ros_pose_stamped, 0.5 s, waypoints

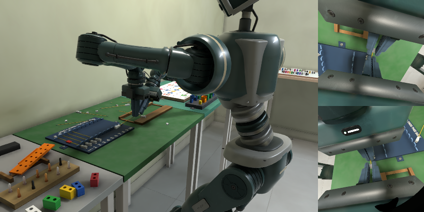R 399 136 72, -19 70 -69, 97 26 0, 9. L 391 168 69, 0 0 -100, -97 -25 0, 1. Base. Camera -419 870 446, 66 -69 -30, -71 -70 4
right_pose: {position: {x: 0.3989, y: 0.1356, z: 0.0717}, orientation: {x: -0.560, y: -0.728, z: -0.239, w: 0.314}}
right_gripper: {position: 0.0085}
left_pose: {position: {x: 0.3908, y: 0.1680, z: 0.0689}, orientation: {x: 0.790, y: -0.614, z: -0.001, w: 0.001}}
left_gripper: {position: 0.0010}
base: {forward: 0.0000, left: 0.0000, turn_left: 0.000}

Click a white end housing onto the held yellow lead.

right_pose: {position: {x: 0.4000, y: 0.1336, z: 0.0718}, orientation: {x: -0.562, y: -0.728, z: -0.236, w: 0.314}}
right_gripper: {position: 0.0194}
left_pose: {position: {x: 0.3903, y: 0.1699, z: 0.0684}, orientation: {x: 0.790, y: -0.613, z: -0.004, w: 0.000}}
left_gripper: {position: 0.0000}
base: {forward: -0.0001, left: -0.0002, turn_left: 0.000}
